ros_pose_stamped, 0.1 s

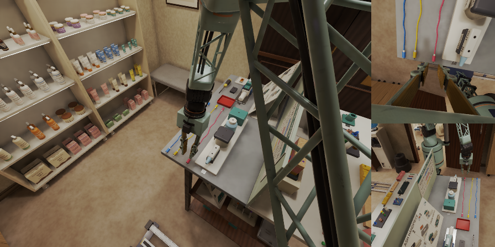R 417 496 107, -19 -1 -98, 6 -100 0, 32. Base. Camera 45 255 808, 55 38 -74, 57 -82 0
pose: {position: {x: 0.4165, y: 0.4957, z: 0.1069}, orientation: {x: 0.995, y: 0.030, z: -0.094, w: 0.004}}
gripper: {position: 0.0325}
base: {forward: 0.0000, left: 0.0000, turn_left: 0.000}

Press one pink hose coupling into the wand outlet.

pose: {position: {x: 0.4163, y: 0.4950, z: 0.1070}, orientation: {x: 0.995, y: 0.030, z: -0.094, w: 0.004}}
base: {forward: -0.0001, left: 0.0001, turn_left: 0.000}
